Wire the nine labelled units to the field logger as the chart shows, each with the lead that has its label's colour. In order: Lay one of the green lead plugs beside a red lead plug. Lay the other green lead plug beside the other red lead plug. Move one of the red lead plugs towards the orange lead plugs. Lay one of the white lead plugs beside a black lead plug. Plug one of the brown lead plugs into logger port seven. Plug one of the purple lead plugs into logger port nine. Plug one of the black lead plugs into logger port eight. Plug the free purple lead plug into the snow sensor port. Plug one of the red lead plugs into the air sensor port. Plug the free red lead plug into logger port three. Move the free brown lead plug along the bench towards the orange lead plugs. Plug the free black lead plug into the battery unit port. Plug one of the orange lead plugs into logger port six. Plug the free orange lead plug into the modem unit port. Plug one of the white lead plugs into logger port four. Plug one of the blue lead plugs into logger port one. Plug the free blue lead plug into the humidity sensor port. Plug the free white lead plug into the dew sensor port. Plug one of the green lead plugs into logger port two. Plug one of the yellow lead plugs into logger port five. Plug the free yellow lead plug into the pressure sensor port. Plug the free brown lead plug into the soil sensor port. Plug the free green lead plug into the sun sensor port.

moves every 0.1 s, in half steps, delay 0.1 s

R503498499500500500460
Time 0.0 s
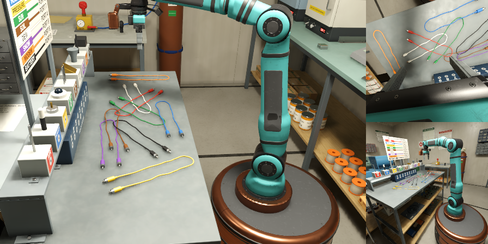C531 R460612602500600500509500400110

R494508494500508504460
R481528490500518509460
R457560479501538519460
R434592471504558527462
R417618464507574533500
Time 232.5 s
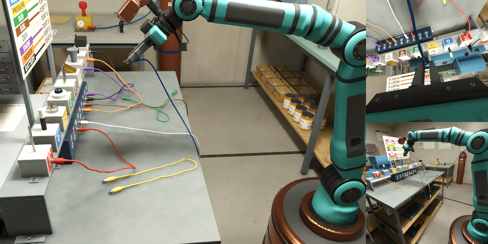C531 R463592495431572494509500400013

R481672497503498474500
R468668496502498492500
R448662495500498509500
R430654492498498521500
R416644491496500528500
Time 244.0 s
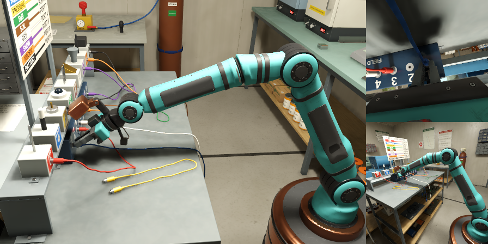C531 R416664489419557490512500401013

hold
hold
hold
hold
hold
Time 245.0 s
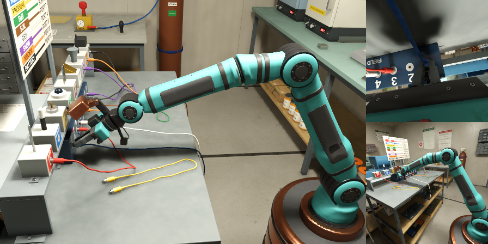C531 R416664489419557490512500401013

hold
hold
hold
hold
hold
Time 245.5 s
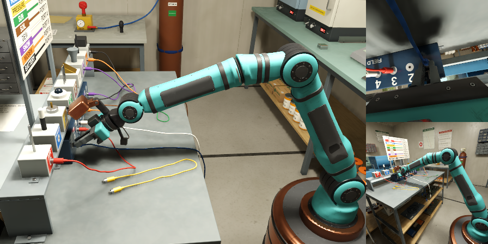C531 R416664489419557490512500401013

hold
R504498500
R504498500499500497518
hold
hold
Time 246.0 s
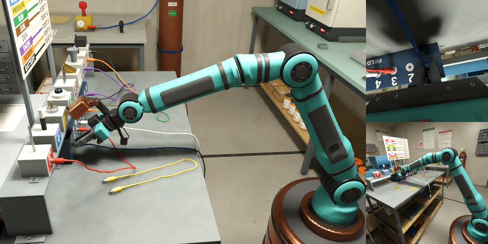C531 R416664489419557490512500401015

hold
R502496501
R512492502
R526484503
R547474505500498500500
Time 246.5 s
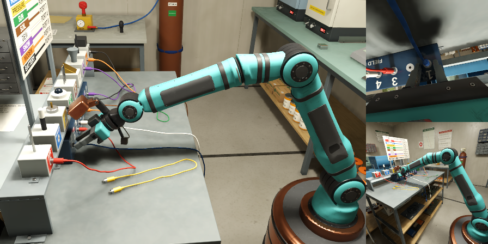C531 R417664489419558490512500401031

R567464506502494496507
R580458507502490492500
R589454507503484486500
R598450507505474478500
R609446509507464470500
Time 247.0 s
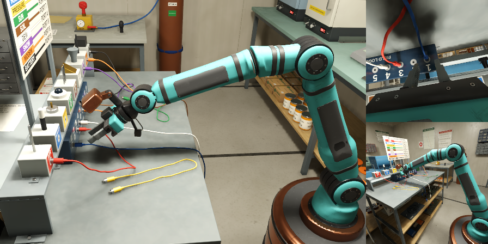C531 R430658490422561487517500401038

R628438507512454461500
R645432505518444453500
R660434507526434448500
R669438507531428446500
R672450506539426448500
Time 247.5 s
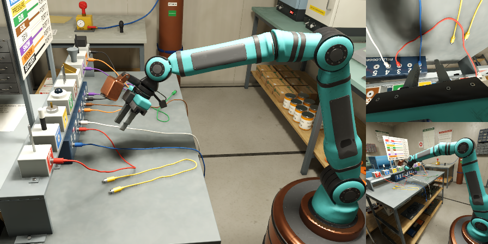C531 R457645492449581473549502413038

R674460505543424453500
R674474505550422459500
R674486505554422463500
R672504506557422469500
R668520504558422477500
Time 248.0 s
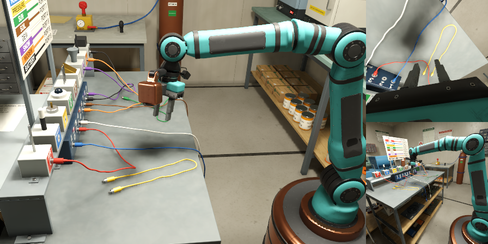C531 R493638493490599486588502453038

R661540505560420485500
R651560506560420489500
R632586508561422496500
R613610509558424502500
R587632508553430508500
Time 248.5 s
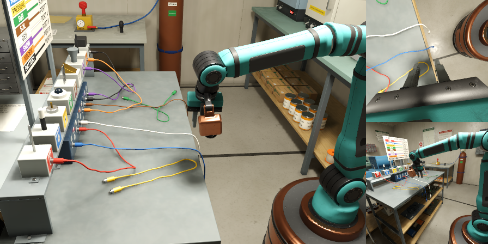C531 R526648495497596527600501510038

R563646509547436509500
R540658510539444512500
R524664511533450511500
R511666508527456512500
R502666508523462512500
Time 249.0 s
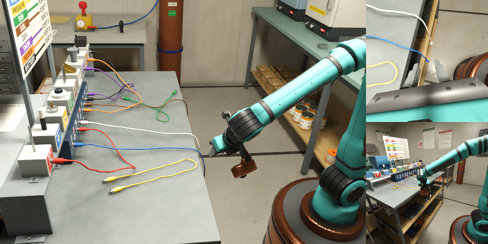C531 R538676497474582551587497550038

R499660506520468513500
R497648505517476511500
R498628504513482509500
R497604501510486507500
R499576502506490506500
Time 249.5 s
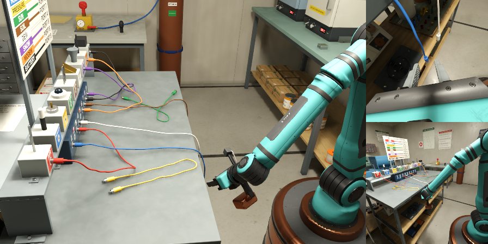C531 R538713498453569555571493570038

R500550500
R502528501501498503500
hold
hold
hold
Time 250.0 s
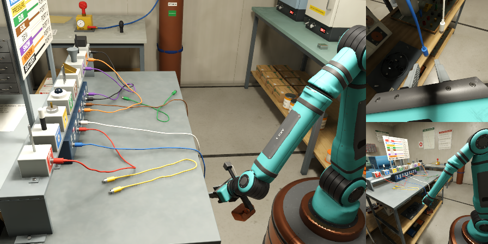C531 R538724498448566555568493573038

R491498513
R481500524501500498500
R470502534499500497500
R468502535
R471498532499500497500
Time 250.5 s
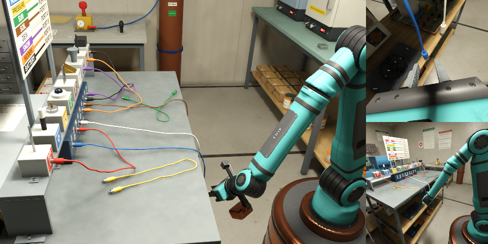C531 R535725501449566555568493573038

R479498523501500498462
R488498514
hold
hold
R502494501
